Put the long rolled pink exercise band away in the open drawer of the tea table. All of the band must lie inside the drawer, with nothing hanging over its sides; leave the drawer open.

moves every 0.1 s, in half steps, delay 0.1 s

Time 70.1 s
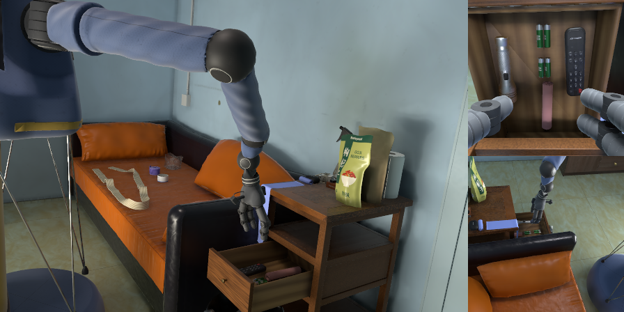C513 R530640587520597510455500589072t500452677i515547678m485547678e493493491

done
